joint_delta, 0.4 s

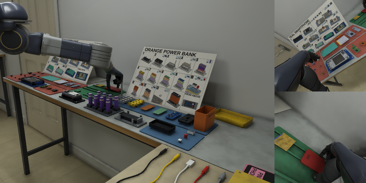R joints 33 78 -95 77 50 -58 55, 627 -146 23, 0 0 -100, 100 1 0, 34, tips 15 13 124, 15 81 125, 6 43 74, -10 40 66, -22 39 59. L joints -75 -66 146 125 93 -112 8, 268 393 236, 0 0 -100, -100 0 0, 96, tips 15 12 123, 21 -106 124, 4 -106 125, -13 -107 122, -28 -104 102. Torso joints 525. Base. Camera -256 -1059 385, 74 61 -29, 64 -76 3

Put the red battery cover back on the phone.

R500498499499497502501499t500503500i500496500m500500500r500500500l500500500 B500500500
